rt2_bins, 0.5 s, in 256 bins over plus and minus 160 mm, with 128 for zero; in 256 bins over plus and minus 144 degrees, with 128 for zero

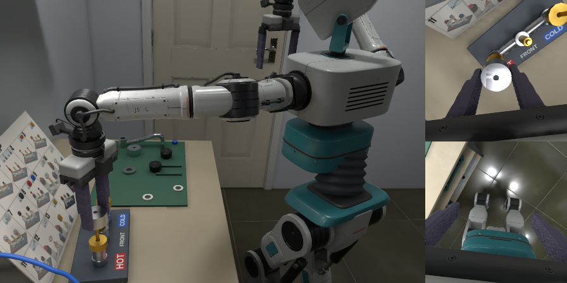R 302 40 362, 0 0 -100, 0 -100 0, 128. L -12 774 157, -1 0 -100, 64 -77 0, 48. Base. Camera -692 910 685, 76 -48 -45, -51 -86 6

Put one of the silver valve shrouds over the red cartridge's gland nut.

0 128 128 128 128 128 128 0 128 130 108 128 128 128 168 128 128 128
